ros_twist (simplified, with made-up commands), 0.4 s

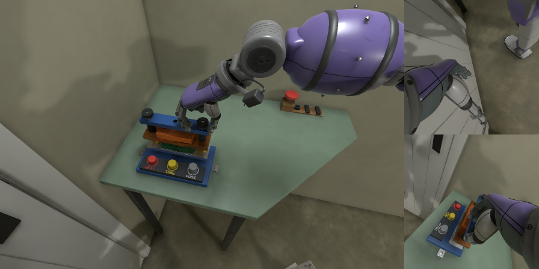R 462 -71 975, 0 0 -100, 42 91 0, 38, tips 13 19 125, 24 72 125, 6 72 125, -10 40 66. L -34 331 404, -62 17 -77, -78 -7 62, 96, tips 15 12 123, 21 -106 124, 4 -106 125, -13 -107 122. Base. Head -12 50. Camera 161 -16 1309, 63 -13 -77, -21 -98 0

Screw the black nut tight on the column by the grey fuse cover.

right_twist: {linear: {x: 0.097, y: -0.067, z: -0.001}, angular: {x: 0.00, y: 0.00, z: 0.00}}
right_gripper: {position: 0.036}
right_thumb: {thumb_x: 0.000, thumb_y: 0.001, thumb_z: 0.000}
right_index: {index_x: 0.000, index_y: 0.000, index_z: 0.000}
right_middle: {middle_x: 0.000, middle_y: 0.000, middle_z: 0.000}
right_ring: {ring_x: 0.000, ring_y: 0.000, ring_z: 0.000}
left_twist: {linear: {x: 0.000, y: 0.000, z: 0.000}, angular: {x: 0.00, y: 0.00, z: 0.00}}
left_gripper: {position: 0.096}
left_thumb: {thumb_x: 0.000, thumb_y: 0.000, thumb_z: 0.000}
left_index: {index_x: 0.000, index_y: 0.000, index_z: 0.000}
left_middle: {middle_x: 0.000, middle_y: 0.000, middle_z: 0.000}
left_ring: {ring_x: 0.000, ring_y: 0.000, ring_z: 0.000}
cmd_vel: {linear: {x: 0.000, y: 0.000}, angular: {z: 0.000}}
head: {pan: 0.00, tilt: 0.00}
